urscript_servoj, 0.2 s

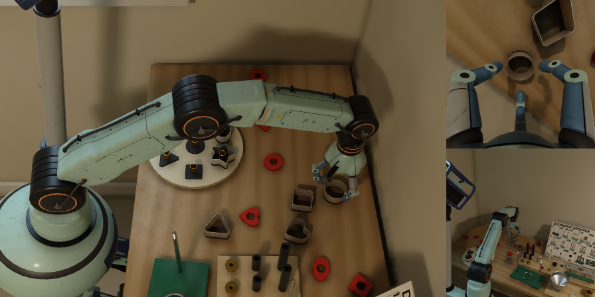R joints -8 40 59 -2 69 -102, 614 86 854, 1 0 -100, -34 94 0, 70, tips 0 -43 147, 37 21 146, -37 21 146. Torso joints 143. Base. Camera 333 -651 1987, -1 60 -80, 100 1 0
servoj([-0.1387, 0.7039, 1.0234, -0.0286, 1.2089, -1.7760])
rq_move(129)
set_thumb([0.000, -0.043, 0.147])
set_index([0.037, 0.021, 0.146])
set_middle([-0.037, 0.021, 0.146])
set_torso([0.143])
set_base([0.000, 0.000, 0.0000])

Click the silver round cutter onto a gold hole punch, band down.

servoj([-0.1397, 0.6994, 1.0322, -0.0301, 1.2000, -1.7737])
set_thumb([0.000, -0.043, 0.146])
set_index([0.038, 0.021, 0.146])
set_middle([-0.037, 0.021, 0.147])
